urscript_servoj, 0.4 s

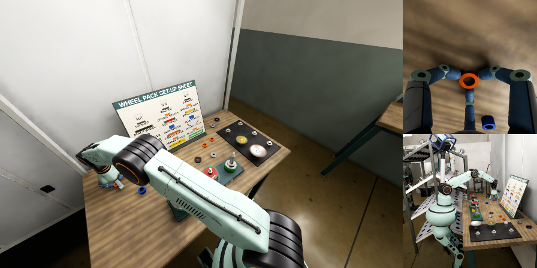R joints -28 58 56 -4 58 131, 568 321 851, 1 1 -100, -19 -98 -1, 37, tips 0 -27 133, 23 13 132, -23 13 132. Torso joints 281. Base. Head -36 44. Camera 39 161 1536, 58 -43 -69, -59 -80 0
servoj([-0.4964, 1.0195, 0.9860, -0.0675, 1.0082, 2.2878])
rq_move(189)
set_thumb([0.000, -0.027, 0.133])
set_index([0.023, 0.013, 0.132])
set_middle([-0.023, 0.013, 0.132])
set_torso([0.281])
set_base([0.000, 0.000, 0.0000])
set_head([-0.6362, 0.7646])

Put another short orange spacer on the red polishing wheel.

servoj([-0.4962, 1.0222, 0.9864, -0.0677, 1.0041, 2.2883])
rq_move(225)
set_thumb([0.000, -0.022, 0.131])
set_index([0.016, 0.010, 0.130])
set_middle([-0.016, 0.009, 0.130])
